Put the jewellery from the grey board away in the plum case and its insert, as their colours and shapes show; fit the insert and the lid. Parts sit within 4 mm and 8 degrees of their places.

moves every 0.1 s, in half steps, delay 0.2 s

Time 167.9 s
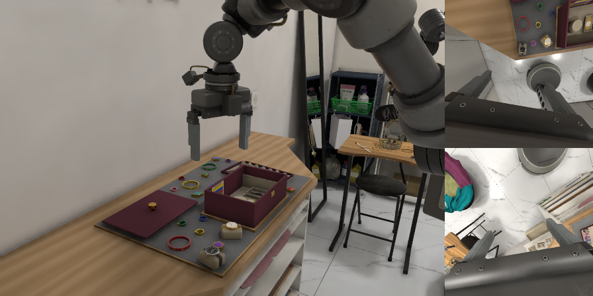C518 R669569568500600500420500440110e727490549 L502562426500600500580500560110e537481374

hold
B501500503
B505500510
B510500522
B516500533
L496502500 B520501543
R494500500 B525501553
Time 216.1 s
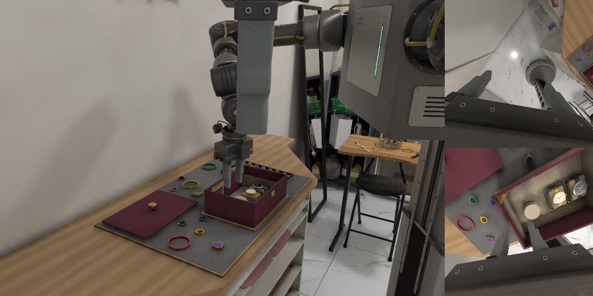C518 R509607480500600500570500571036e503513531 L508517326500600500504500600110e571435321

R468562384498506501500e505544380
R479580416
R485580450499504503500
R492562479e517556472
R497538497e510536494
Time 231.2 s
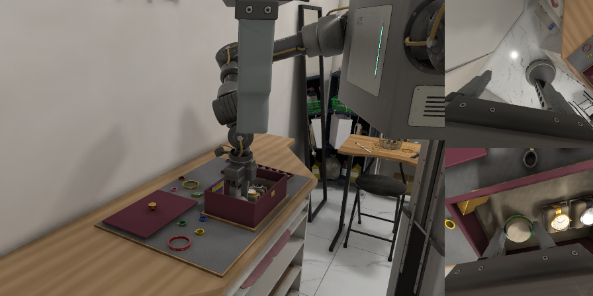C518 R516628496500600500550500586057e512529549 L508517326500600500504500600110e571435321

R500512500
R500510500
R500508500
R500508500
hold
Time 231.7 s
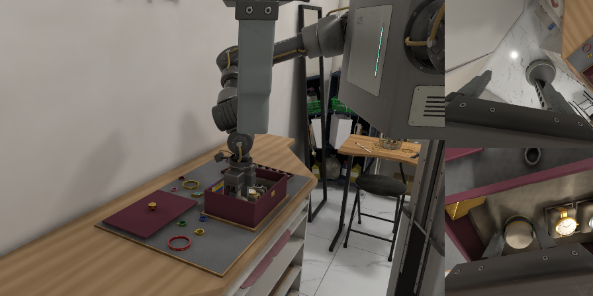C518 R516632496500600500550500586057e512532549 L508517326500600500504500600110e571435321

hold
R500500500
hold
hold
R500500500500500500511
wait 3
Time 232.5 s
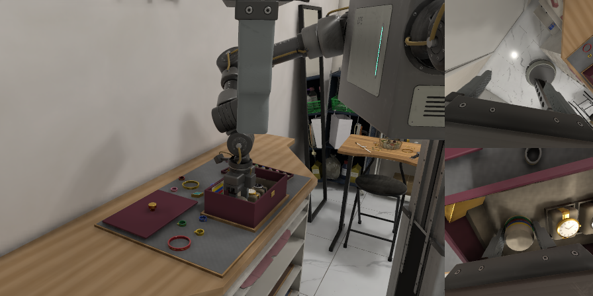C518 R516632496500600500551500586057e513532549 L508517326500600500504500600110e571435321

R501496502
R501488502
R500466500
R500438500
R500414500
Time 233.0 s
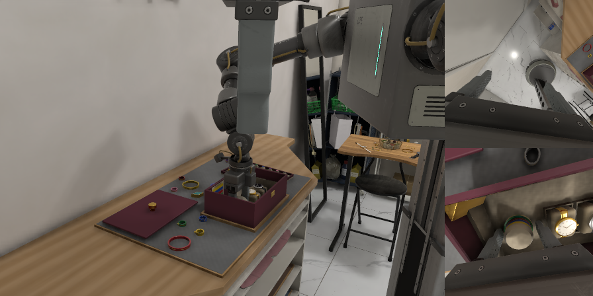C518 R516631496500600500550500586068e513532549 L508517326500600500504500600110e571435321

R500404500
R495412493
R485436484e482440481
R467462463e475442456
R440482437e471456430
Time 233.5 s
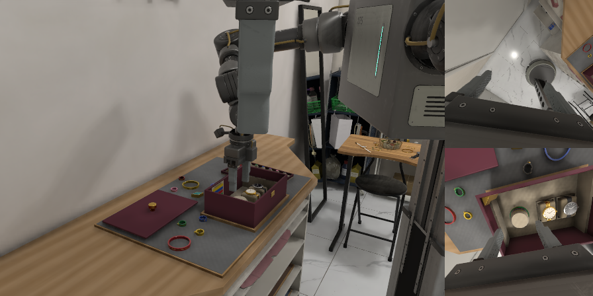C518 R516610495500600500551500586068e510519550 L508517326500600500504500600110e570435321

R417498412
R404506400
R402524396
R400548397
R406572401
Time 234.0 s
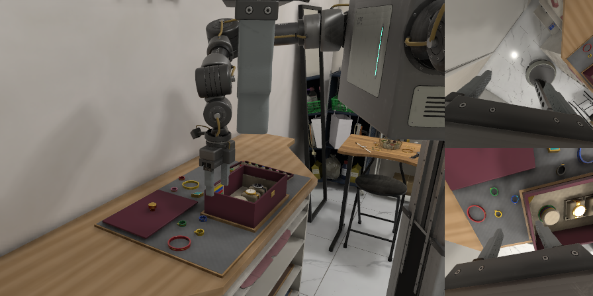C518 R498608476501600500551500586068e503511532 L508517326500600500504500600110e571435321

R414586411
R435576431
R461552459
R481526484
hold
